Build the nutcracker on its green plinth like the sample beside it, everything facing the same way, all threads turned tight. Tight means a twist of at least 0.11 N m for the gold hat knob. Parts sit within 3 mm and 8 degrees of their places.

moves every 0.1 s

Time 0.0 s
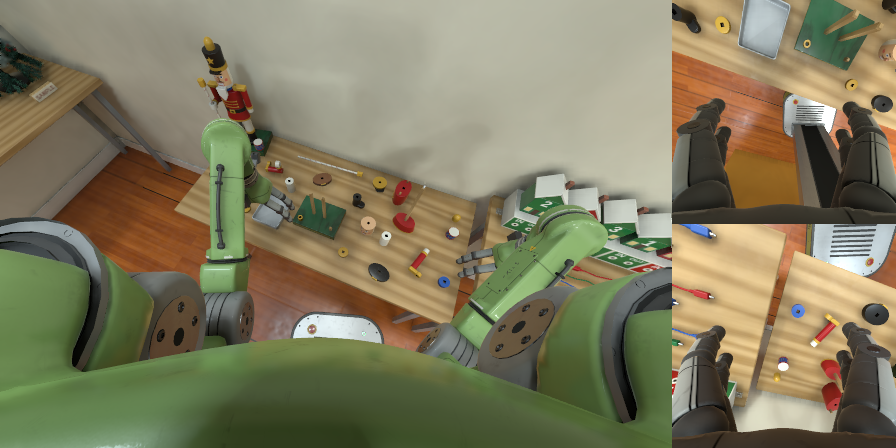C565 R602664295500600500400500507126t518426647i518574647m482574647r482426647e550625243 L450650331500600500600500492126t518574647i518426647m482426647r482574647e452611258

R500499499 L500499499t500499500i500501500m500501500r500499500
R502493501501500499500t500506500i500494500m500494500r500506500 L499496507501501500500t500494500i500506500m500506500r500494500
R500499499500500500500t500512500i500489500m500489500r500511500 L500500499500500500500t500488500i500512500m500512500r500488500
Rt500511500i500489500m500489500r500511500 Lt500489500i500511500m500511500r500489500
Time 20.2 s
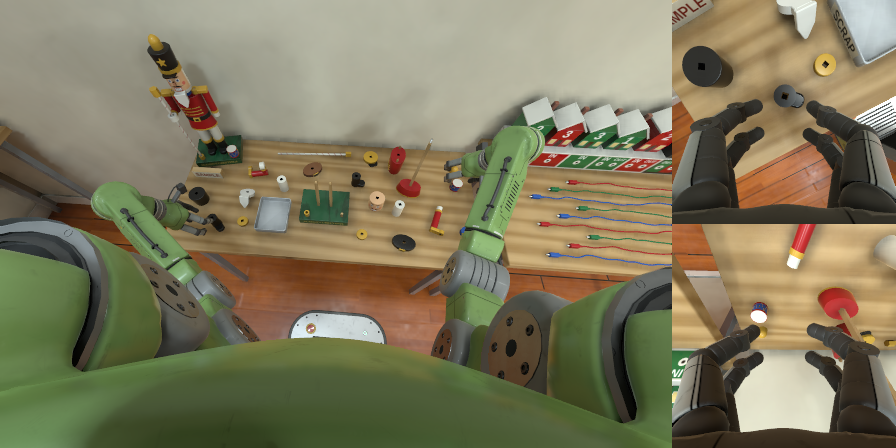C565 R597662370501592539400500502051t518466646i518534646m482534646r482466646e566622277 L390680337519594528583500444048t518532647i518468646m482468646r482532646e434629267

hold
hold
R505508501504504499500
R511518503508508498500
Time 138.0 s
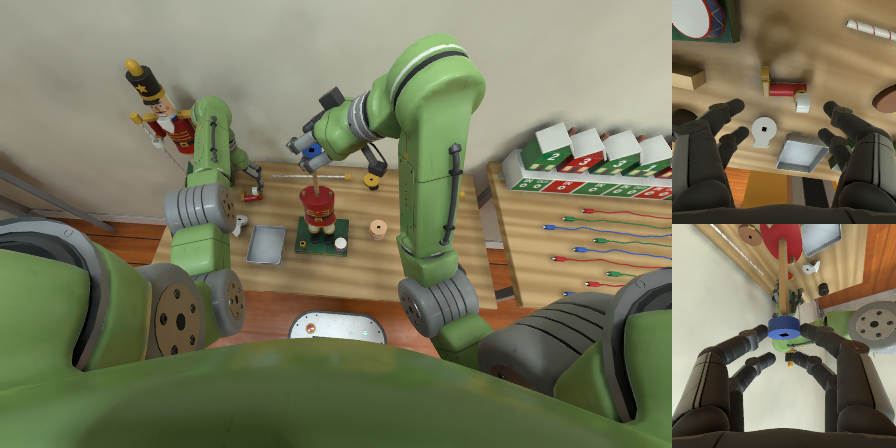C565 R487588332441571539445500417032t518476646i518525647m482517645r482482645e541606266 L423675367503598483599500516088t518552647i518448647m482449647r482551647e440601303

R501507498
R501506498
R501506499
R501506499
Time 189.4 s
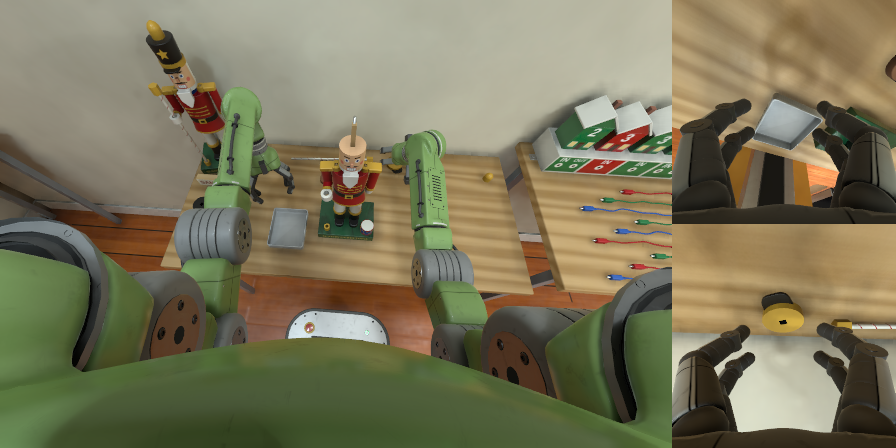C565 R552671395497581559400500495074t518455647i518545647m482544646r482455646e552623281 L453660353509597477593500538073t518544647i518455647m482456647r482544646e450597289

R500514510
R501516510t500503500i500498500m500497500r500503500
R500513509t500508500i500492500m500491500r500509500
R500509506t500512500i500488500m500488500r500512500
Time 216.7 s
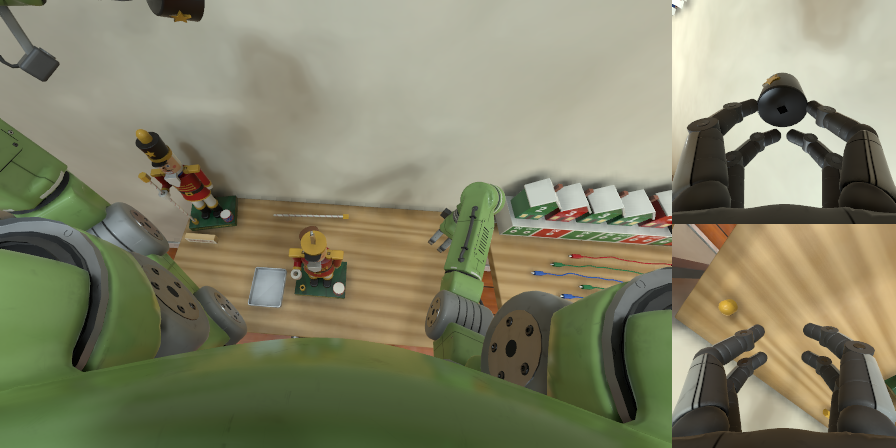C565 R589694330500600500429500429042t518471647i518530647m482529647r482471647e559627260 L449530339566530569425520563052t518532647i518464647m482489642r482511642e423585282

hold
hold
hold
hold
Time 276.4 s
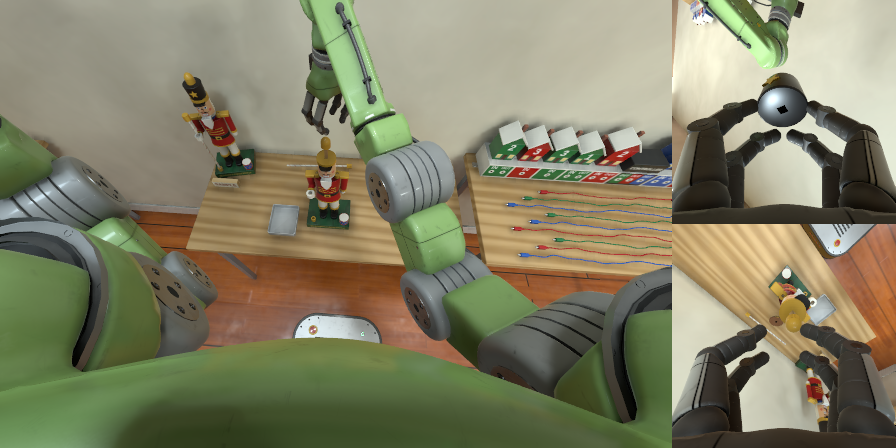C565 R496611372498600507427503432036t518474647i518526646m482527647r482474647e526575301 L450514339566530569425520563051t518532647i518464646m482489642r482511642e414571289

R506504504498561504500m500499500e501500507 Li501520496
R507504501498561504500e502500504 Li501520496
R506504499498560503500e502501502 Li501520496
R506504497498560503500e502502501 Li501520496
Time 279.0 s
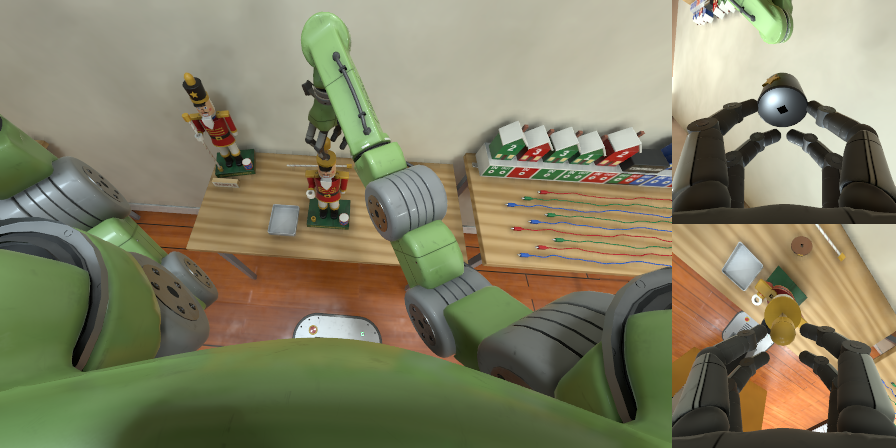C565 R496628367500600500575500566035t518474647i518526646m482526647r482474647e526584298 L450514339566530569425520563051t518532647i518464646m482489642r482511642e414571289

R500498498t500509500i500492500m500491500r500509500 Li501520496
Rt500502499i500498499m500497499r500502499 Li501520496
Rt500505498i500492498m500492498r500508498 Li501520496
Rt500504500i500497500m500496500r500504500 Li502520496
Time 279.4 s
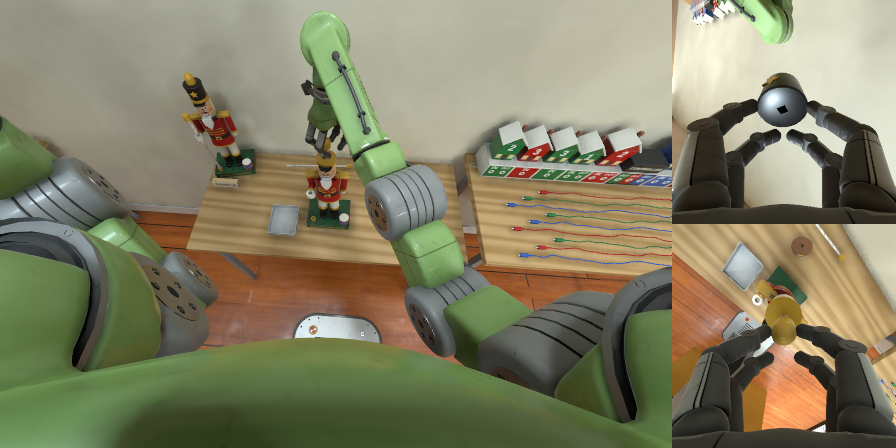C565 R496627367500600500575500566023t518480646i518520645m482519646r482481646e526584298 L450514339566530569425520563051t518532647i518464646m482489642r482511642e414571289

Rt500503501 Li502520496
Rt500497501i500503501m500498501r500503501 Li502520496
Rt500501499i500496499m500497499r500502499 Li502520496
Rt500506498i500491497m500493497r500507497 Li502520496
Rt500511496i500485495m500487495r500512495 Li502520496
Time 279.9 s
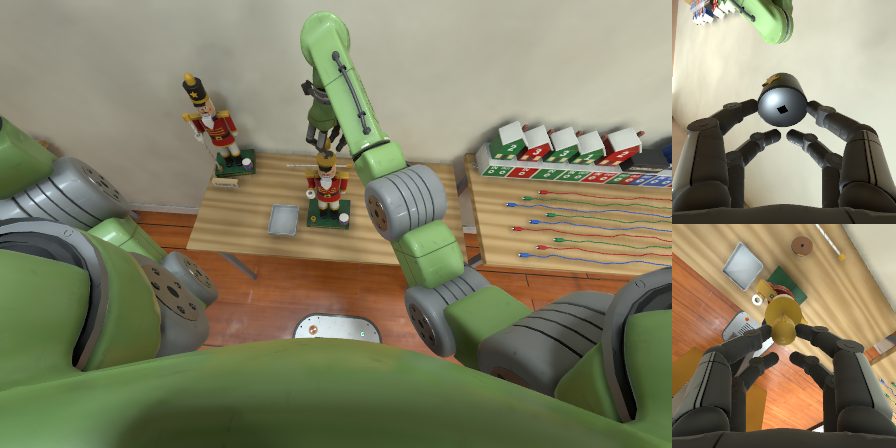C565 R496627367500600500575500566022t518481646i518519646m482514645r482486645e526584298 L450514339566530569425520563051t518532647i518464646m482489642r482511642e414571289

Rt500510497 Li502520496
Li502520496
Rm500497499r500503499 Li502520496
Li502520496
Li502520496
R502499499500499500500t500511496i500484494m500495498r500505498 Li502520496
R503499500500491500500t500516494i500477491m500489495r500511495 Li502520496
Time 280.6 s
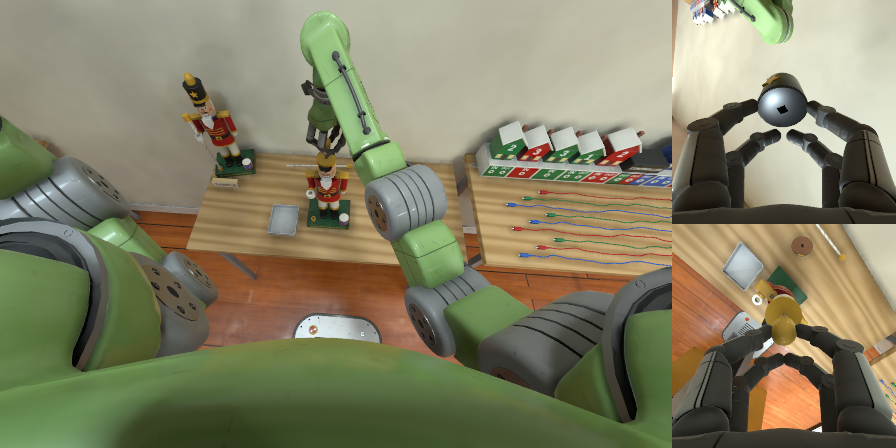C565 R496627367500600500575500566020t518482646i518518646m482506643r482493643e526584298 L450514339566530569425520563051t518532647i518464646m482489642r482511642e414571289

R503499500500483500500m500488494r500512494 Li502520496
R503499501500479500500t500517493i500477490m500488494 Li502520496
R504499501500478501500t500516494i500478491m500489495r500511495 Li502520496
R504499501500478501500t500515495i500479492m500491496r500510496 Li502520496
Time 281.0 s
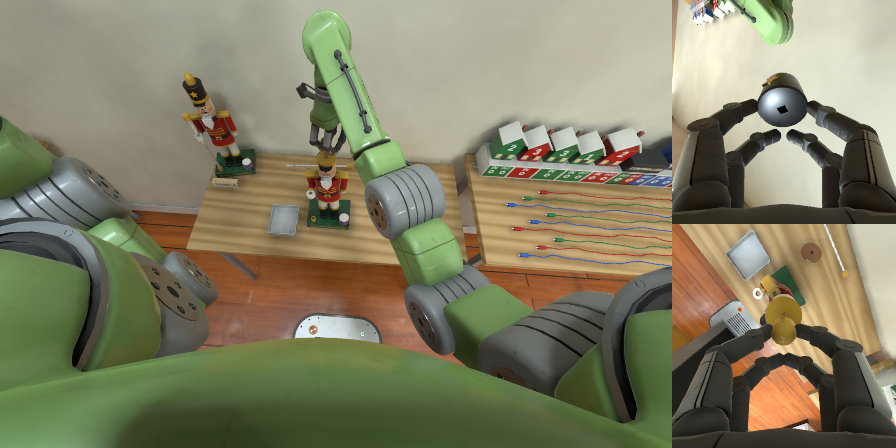C565 R497627368500600500554500584019t519483646i518518646m482505643r482494642e527585299 L450514339566530569425520563051t518532647i518464646m482489642r482511642e414571289

R503499501500477500500t499514494i500480492r500509496 Li502520496
R502499502500477500500t499513495i500481493m500492497r500508497 Li502520496
R502499502500478500500t499512495i500483493m500494497r500506497 Li502520496
R502499502501478500500t500511496i500484494m500495498r500505498e500500504 Li502520496
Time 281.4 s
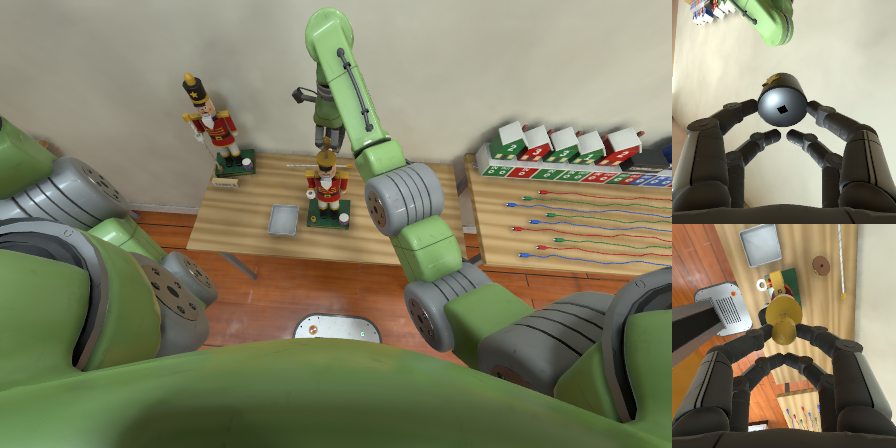C565 R497627369500600500524500597019t519483646i518518646m482506643r482494643e527586301 L450514339566530569425520563051t518532647i518464646m482489642r482511642e414571289

R502499502501479500500t500510496i500485495m500496498r500504498 Li502520496
R502499500500487500500m500497498 Li502520496
Rt500509497i501486496r500503499 Li502520496
Rm500497499 Li502520496
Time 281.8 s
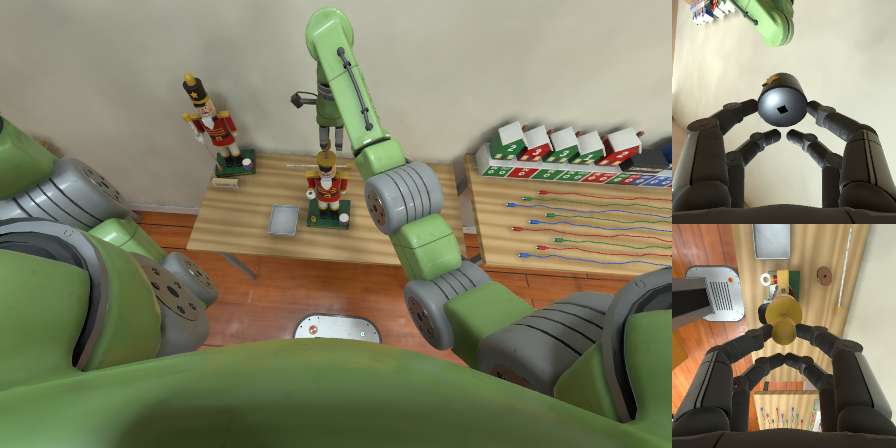C565 R497628370500600500505500600019t519483647i518519646m482506643r482494643e527586301 L450514339566530569425520563051t518532647i518464646m482489642r482511642e414571289

Ri501486495 Li502520496
R501500499500498500500 Li502520496
R501500500500489500500i501487496m500497499r500502499 Li502520496
R501499502500479500500t499509497i501488496m500498499e499499505 Li502520496
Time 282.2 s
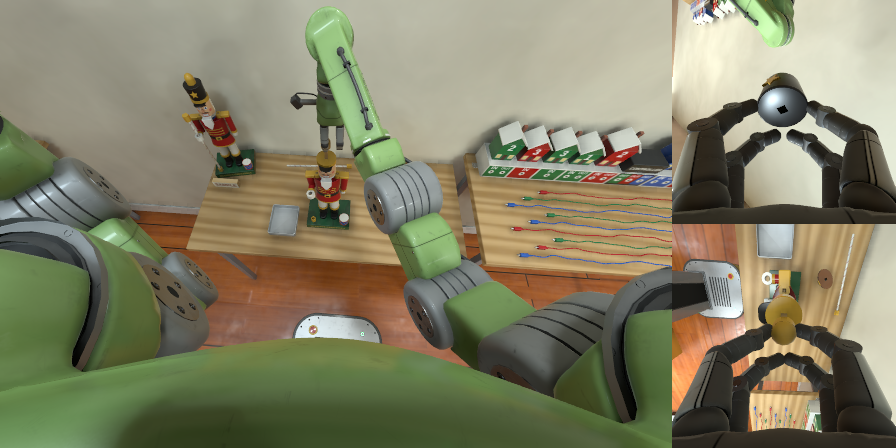C565 R497628370500600500495500600020t519482647i518518647m482506643r482493643e526586302 L450514339566530569425520563051t518532647i518464646m482489642r482511642e414571289

R501499503500473500500t499508497i501488496r500501499 Li502520496
R500500503500472500500i501488496m500499499r500501500e499499505 Li502520496
R500500502500473500500t500508497i501489496 Li502520496
R499500502500473500500i501488496 Li502520496
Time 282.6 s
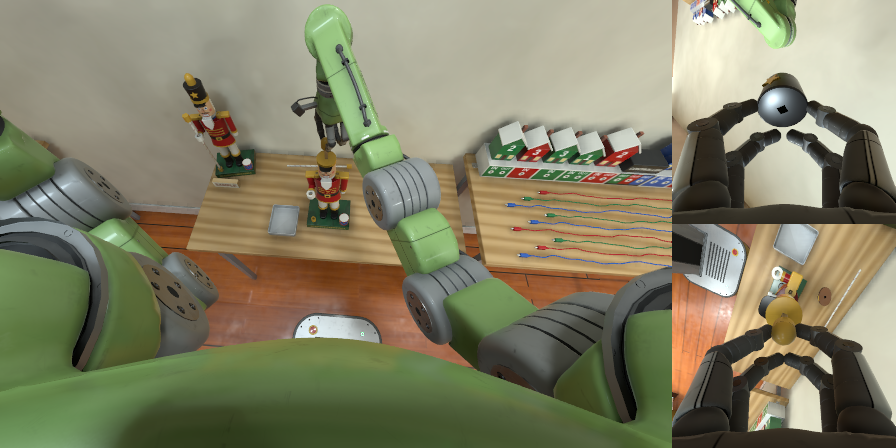C565 R497628372500600500456501590020t518482647i518518647m482507643r482493644e526586303 L450514339566530569425520563051t518532647i518464646m482489642r482511642e414572289

R499500502500472500500t500509497i501488496m500498499r500502499 Li502520496
R499499502500471501500 Li502520496
R498500502500469501500i501487496m500497499r500503499 Li502520496
R497500502501465500500 Li502520496
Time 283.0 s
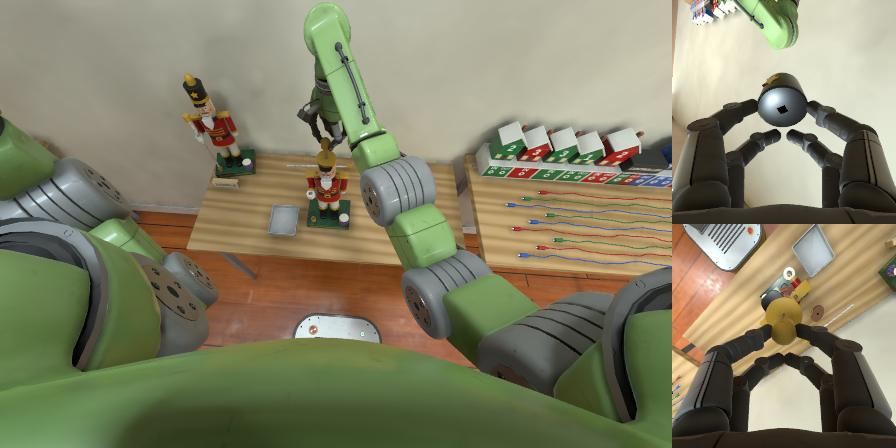C565 R496628374500600499422500563020t518482647i518518647m482507643r482493643e525587305 L450514339566530569425520563051t518532647i518464646m482489642r482511642e414572289

R496499501501463500500 Li502520496
R496500500500462500500 Li502520496
R496500500500462500500i501488496m500498499r500502499 Li502520496
R496500500500463500500 Li502520496
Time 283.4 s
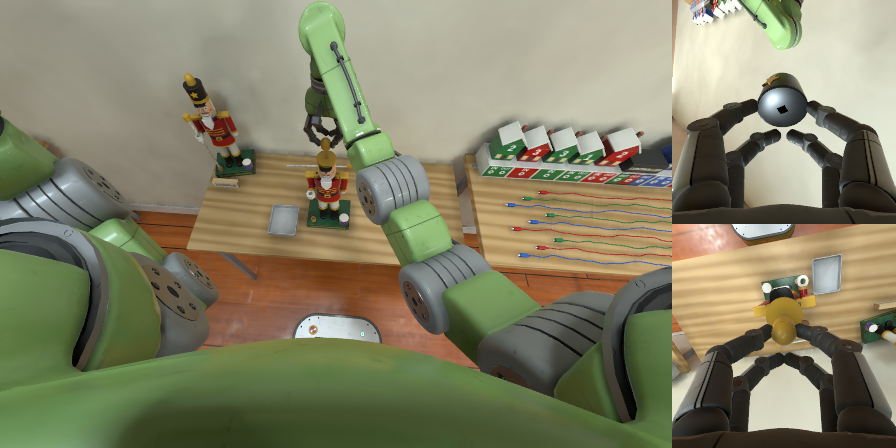C565 R494628375500600500401500513020t518482647i518518647m482507643r482493644e523588307 L450514339566530569425520563051t518532647i518464646m482489642r482511642e414572289

R495500499500463500500 Li502520496
R495500498501462500500t500508497i501489496r500501499 Li502520496
R496499496501462500500 Li502520496
R496499496500463500500i501488496 Li502520496
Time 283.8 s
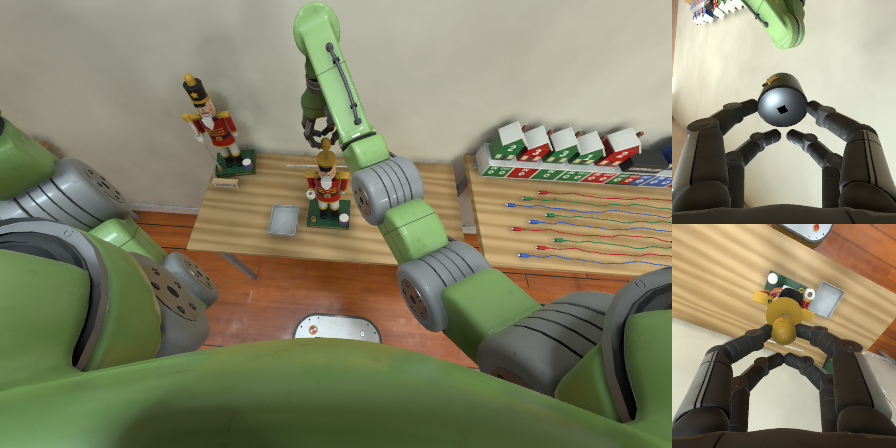C565 R491628374500600500408500460020t518482647i518519646m482506643r482493643e522590308 L450514339566530569425520563051t518532647i518464646m482489642r482511642e414572289

R496500495500463500500t500509497i501487496r500503499 Li502520496
R496500495500462500500t500510496i501486495m500497498 Li502520496
R497500494500462500500i501486495r500504498 Li502520496
R498500494500463501500i501486495m500497499 Li502520496
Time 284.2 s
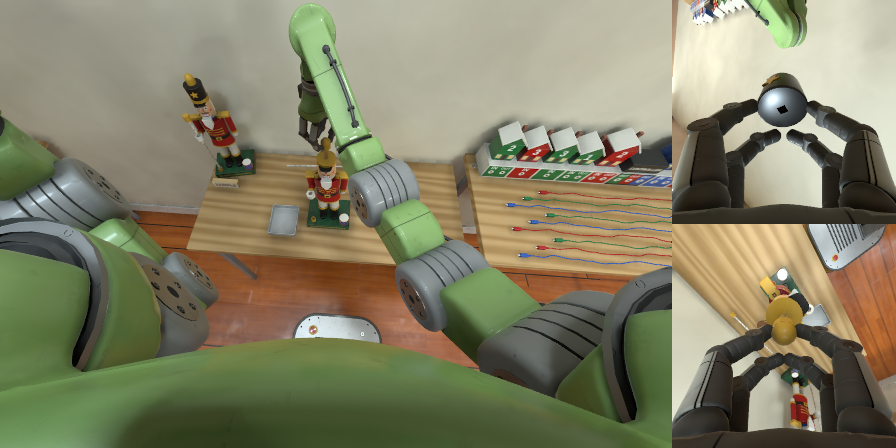C565 R489628373500600500443500418019t518483646i518518646m482506643r482493643e520592307 L450514339566530569425520563051t518532647i518464646m482489642r482511642e414572289

R499499493500463501500i501485495m500496499 Li502520496
R500499492500463500500t500511496i501484494m500495498r500505498 Li502520496
R500500492500462500500i501483494m500494498 Li502520496
R500500492500462500500i501484494m500495498 Li502520496
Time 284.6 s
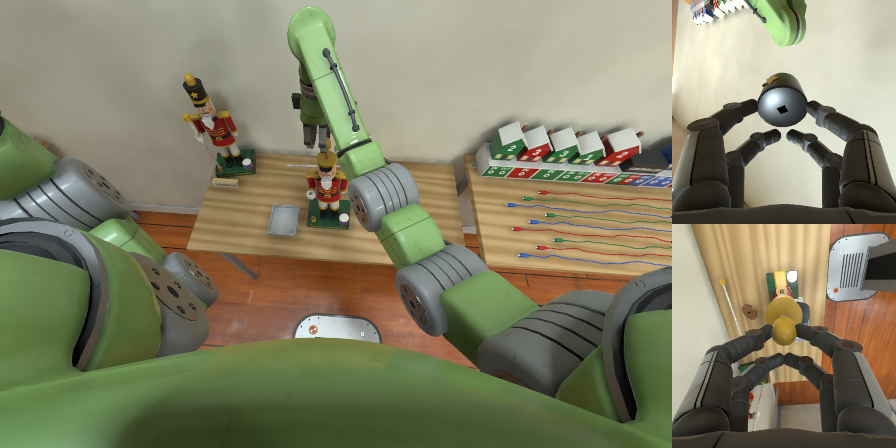C565 R489628370500600500494500400019t518483646i518518646m482506643r482493643e520593306 L450514339566530569425520563051t518532647i518464646m482489642r482511642e414572289

R501500493500462500500i501484494 Li502520496
R503500493500463500500i501485494 Li502520496
R504499493500463500500t500510496i501485495m500496498r500504498 Li502520496
R504500493500465500500i501485495 Li502520496
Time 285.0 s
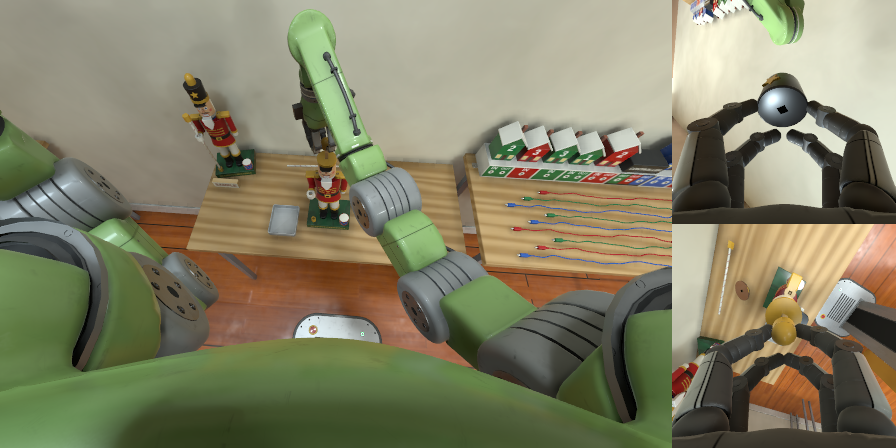C565 R489628368500600500545500411019t518482646i518518646m482506643r482493643e521593304 L450514339566530569425520563051t518532647i518464646m482489642r482511642e414572289

R503500495500477501500i501485495 Li502520496
Ri501485495 Li502520496
R501500498500499500500t500511496i501484494m500495498r500505498 Li502520496
R501500499i501484494 Li502520496
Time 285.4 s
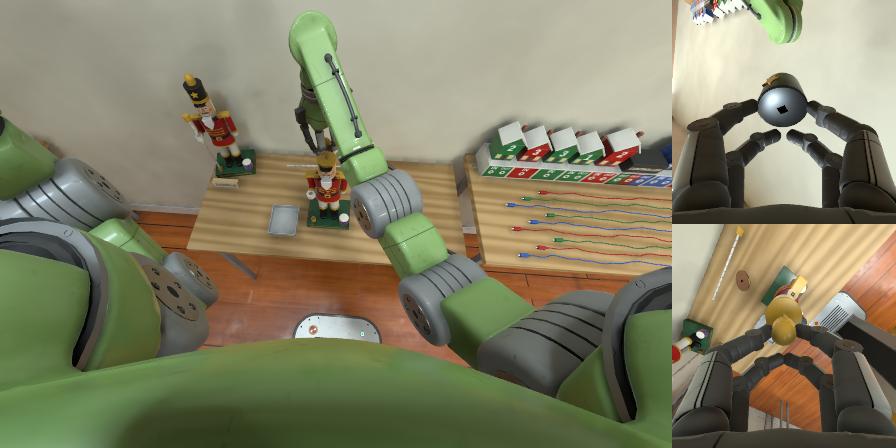C565 R489628368500600500558500418019t518482646i518518646m482506643r482493643e521593303 L450514339566530569425520563051t518532647i518464646m482489642r482511642e414572289

Ri502484494 Li502520496
Rt500509497i501488496m500496498r500504498 Li502520496
R502499498t500503499i500496499m500499499r500501499 Li502520496
Rt500499500i500501500m500501500r500499500 Li502520496
Rt500499500i500501500m500501500r500499500 Li502520496
Rt500498500i500502500m500502500r500498500 Li502520496
Rt500498500i500502500m500503500r500498500 Li502520496
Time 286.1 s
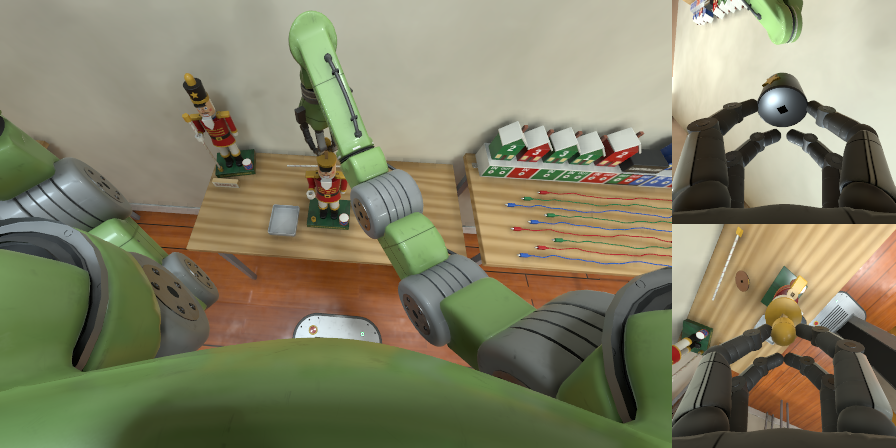C565 R489628368500600500557500418024t518480647i518520647m482507643r482492643e521593303 L450514339566530569425520563051t518532647i518464646m482489642r482511642e414572289

R501498499500504500500t500495500i500505500m500508501r500492501 Li502520496
R502499502500524500500t500494500i500505500m500514503r500487503 Li502520496
R504499506500545500500t500496500m500513503r500487503 Li502520496
R506500506500557500500t500499500m500510502r500491502 Li502520496
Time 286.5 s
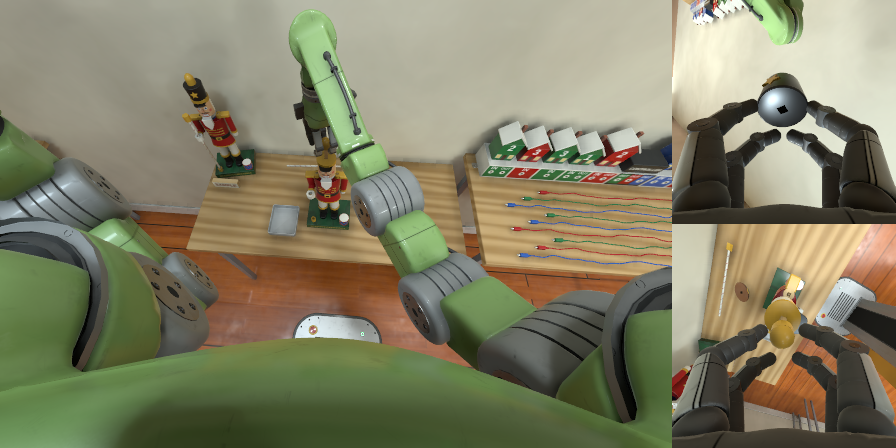C565 R490628369500600500528499404034t518474647i518525647m482519645r482480645e522591304 L450514339566530569425520563051t518532647i518464646m482489642r482511642e414572289

R508499504501560500500t500504500i500497500m500500501r500500501 Li502520496
R509500500501559500500t500506500i500495500 Li502520496
R508500498500559500500i500495500 Li502520496
R505499497500559500500t500503499i500496499m500497499r500504499 Li502520496
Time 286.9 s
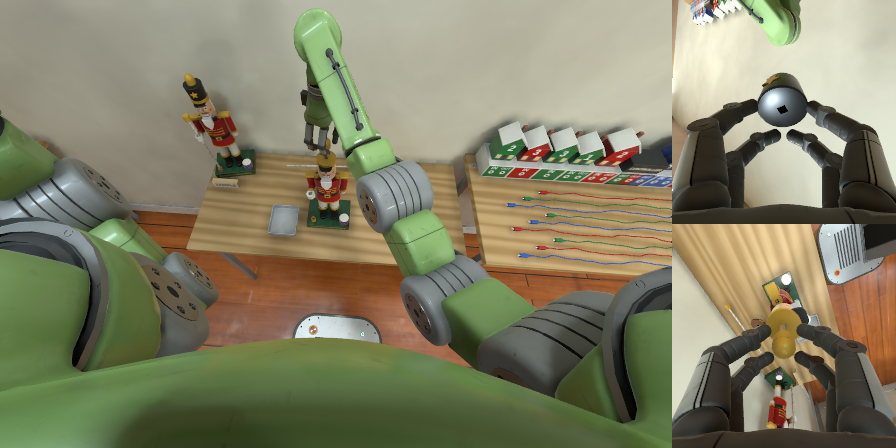C565 R493628370500600500445500416026t518479647i518521647m482520646r482480646e524586302 L450514339566530569425520563051t518532647i518464646m482489642r482511642e414572289

R503499498500559500500t500507498i500490497m500490497r500511497 Li502520496
R501499498500559500500t500501500i500499500m500500501r500500501 Li502520496
R501499499500559500500m500503501r500497501e500493499 Li502519496
R501499499501559500500t500497501e500499500 Li502519496
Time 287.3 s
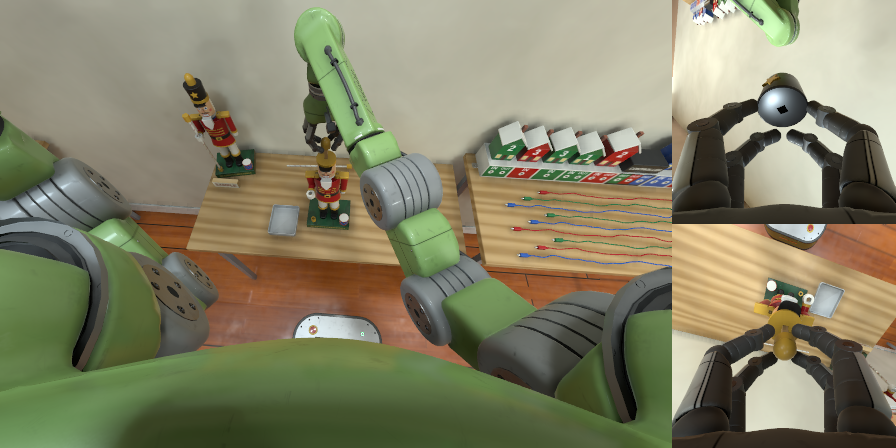C565 R493628370500600500401500486019t518482646i518518646m482517646r482483646e524581301 L450514339566530569425520563051t518532647i518464646m482489642r482511642e414571289

R501499499501560500500e500500500 Li502520496
R501499498500560500500e500499500 Li502520496
R501500498500559501500e500502501 Li502520496
R501499498500559501500e500501501 Li502519496
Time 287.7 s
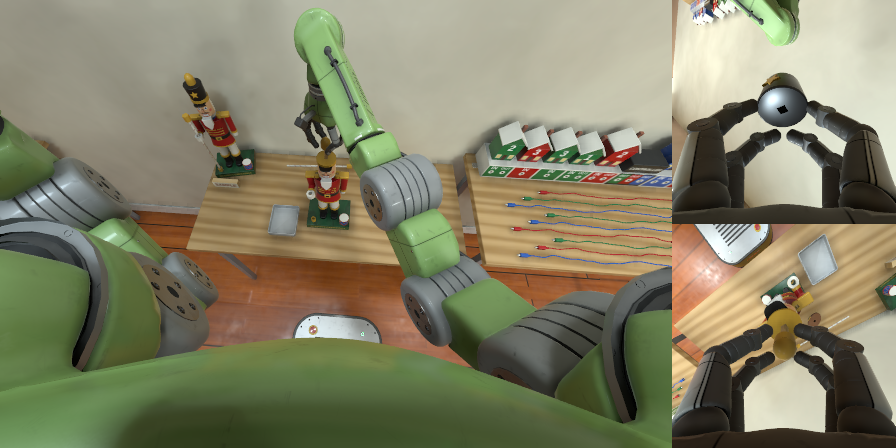C565 R493628370500600500425500566022t518481647i518519646m482520646r482480647e524581301 L450514339566530569425520563051t518532647i518464646m482489642r482511642e414571289

R501499498500559500500e500499501 Li502519496
R501499499500559500500e499499501 Li502520496
R501500499500559500500e499501501 Li502520496
R502499498500560500500e500501501 Li502519496
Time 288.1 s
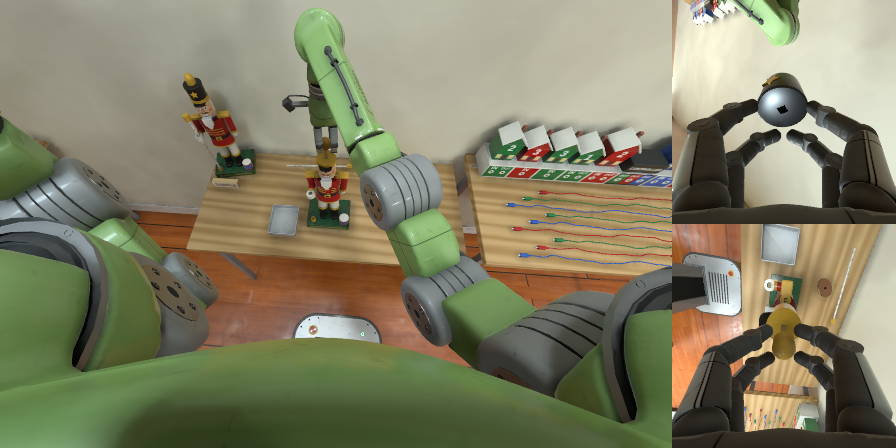C565 R493628370500600500500500600022t518481647i518519646m482520646r482480647e524581301 L450514339566530569425520563051t518532647i518464646m482489642r482511642e414571289

R502499498500560500500t500503500i500498500m500498500r500503500e500500501 Li502519496
R501499498500560500500t500505500i500496500m500495500r500505500e500499500 Li502519496
R501499499500560500500t500505500i500496500e499501501 Li502520496
R501499499501559500500t500505500i500496500m500495500r500505500 Li502520496
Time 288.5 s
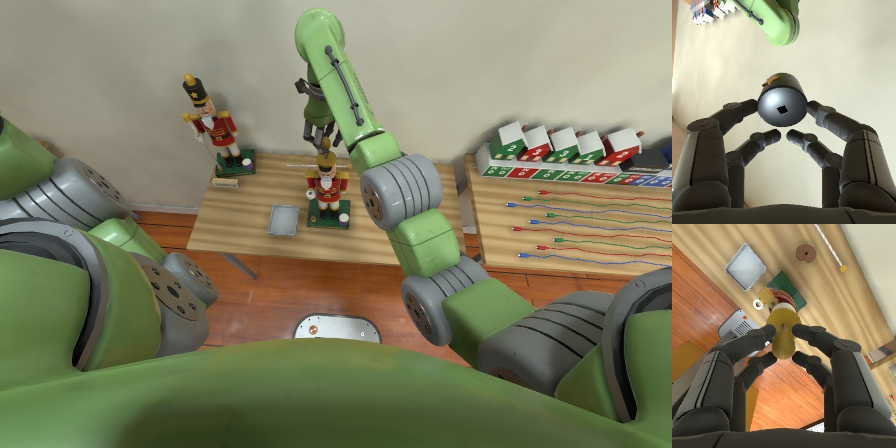C565 R493628370500600500576500565015t519485647i518516646m482516646r482484647e524581301 L450514339566530569425520563051t518532647i518464646m482489642r482511642e414571289

R501499498500555500500t500505500i500496500m500495500r500505500e500496499 Li502519496
R501498498500536500500t500505500i500496500m500495500r500505500 Li502519496
Rt500505500i500496500m500495500r500505500 Li502519496
Rt500505500i500495500m500495500r500505500 Li502519496
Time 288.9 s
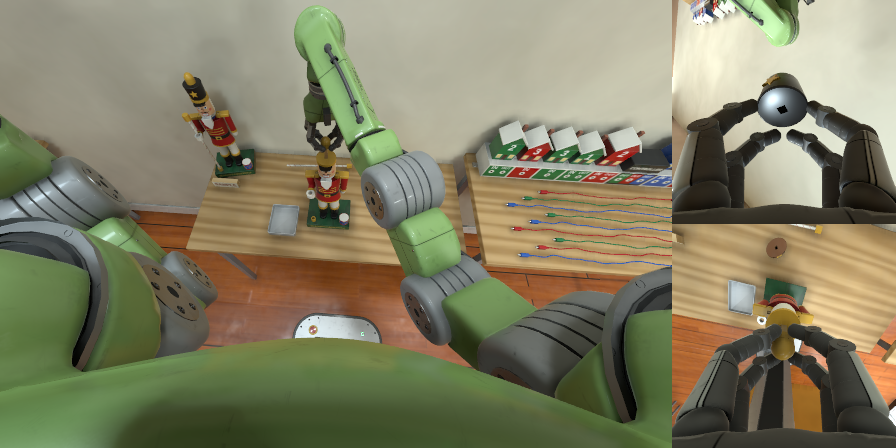C565 R493627370500600500599500517004t519491647i518512646m482511647r482490647e525580301 L450514339566530569425520563051t518532647i518464646m482489642r482511642e414571289

Rt500505500i500495500m500495500r500505500 Li502519496
Ri500495500m500495500r500505500 Li502519496
R501500498500496500500i500495500 Li502519496
R501500498500477500500t500507497i500491496m500491496r500510496 Li502519496
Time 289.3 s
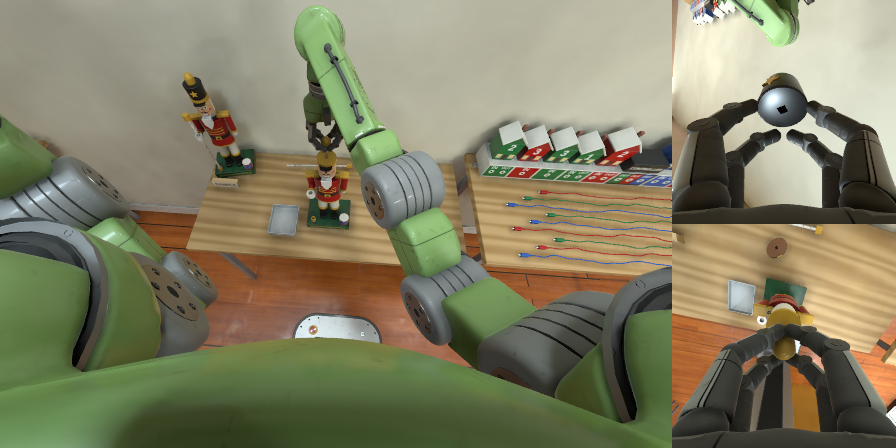C565 R493627370500600500598500519000t519494647i518508647m482507647r482493648e525580301 L450514339566530569425520563051t518532647i518464646m482489642r482511642e414571289

R502500498500455500500t500514493i500482491m500482491r500519490 Li502519496
R502499499500443500500t500517491i500478487m500477487r500524486 Li502519496
R501499499500440500500t500516491i500477487m500476486r500525485 Li502519496
R501499499500440501500 Li502519496
